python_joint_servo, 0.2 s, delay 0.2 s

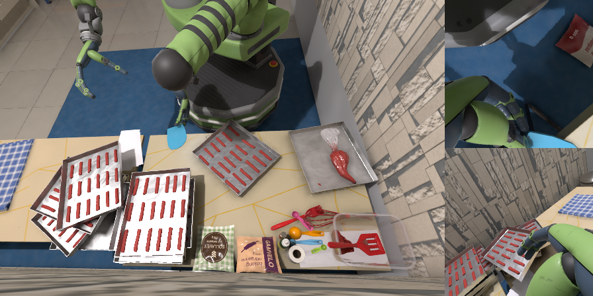R joints -8 41 -3 128 -37 -38 61, 570 13 588, 0 81 -59, 100 -4 -6, 118, tips 15 -28 141, 23 110 144, 6 110 144. L joints 15 88 24 129 41 -88 160, 440 150 335, 81 47 -35, 30 18 93, 27, tips 15 -20 147, 23 -62 144, 6 -62 144. Torso joints 148. Camera 648 750 1117, -28 -41 -87, -72 69 -9
right.servo_j([-0.141, 0.722, -0.057, 2.228, -0.645, -0.671, 1.066])
right.gripper.move(0.118)
right.move_thumb(0.015, -0.028, 0.141)
right.move_index(0.023, 0.110, 0.144)
right.move_middle(0.006, 0.110, 0.144)
left.servo_j([0.262, 1.528, 0.413, 2.251, 0.721, -1.529, 2.799])
left.gripper.move(0.027)
left.move_thumb(0.015, -0.020, 0.147)
left.move_index(0.023, -0.062, 0.144)
left.move_middle(0.006, -0.062, 0.144)
torso.move(0.148)

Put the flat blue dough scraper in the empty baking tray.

right.servo_j([-0.140, 0.723, -0.057, 2.228, -0.646, -0.670, 1.067])
left.servo_j([0.268, 1.536, 0.412, 2.245, 0.714, -1.541, 2.791])
